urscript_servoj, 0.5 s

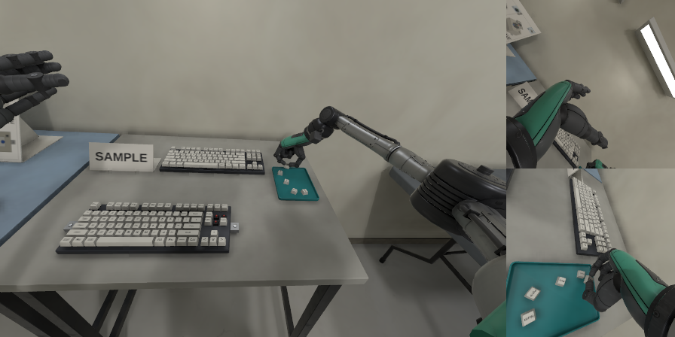R joints 86 55 -69 55 102 -64 -44, 652 -407 859, -2 -2 -100, 79 61 -3, 3, tips 18 34 106, 19 59 109, 7 44 65, -10 41 58, -22 41 52. L joints 39 17 -3 122 47 -47 84, 577 100 1176, 32 -93 17, -94 -34 -6, 96, tips 15 12 123, 21 -106 124, 4 -106 125, -13 -107 122, -28 -104 102. Torso joints 185. Camera 173 -37 1247, 73 -37 -57, -39 -92 8
servoj([1.4961, 0.9528, -1.2089, 0.9625, 1.7772, -1.1175, -0.7683]) # right
rq_move(247) # right
set_thumb([0.018, 0.034, 0.106]) # right
set_index([0.019, 0.059, 0.109]) # right
set_middle([0.007, 0.044, 0.065]) # right
set_ring([-0.010, 0.041, 0.058]) # right
set_little([-0.022, 0.041, 0.052]) # right
servoj([0.6803, 0.2981, -0.0606, 2.1350, 0.8178, -0.8168, 1.4710]) # left
rq_move(0) # left
set_thumb([0.015, 0.012, 0.123]) # left
set_index([0.021, -0.106, 0.124]) # left
set_middle([0.004, -0.106, 0.125]) # left
set_ring([-0.013, -0.107, 0.122]) # left
set_little([-0.028, -0.104, 0.102]) # left
set_torso([0.185])

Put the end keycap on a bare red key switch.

servoj([1.4925, 1.1115, -1.2500, 1.4183, 1.5756, -1.0161, -0.2508]) # right
rq_move(254) # right
set_thumb([0.018, 0.037, 0.104]) # right
set_index([0.018, 0.055, 0.106]) # right
set_middle([0.007, 0.045, 0.065]) # right
set_little([-0.021, 0.041, 0.053]) # right
servoj([0.6804, 0.2980, -0.0606, 2.1349, 0.8169, -0.8171, 1.4715]) # left
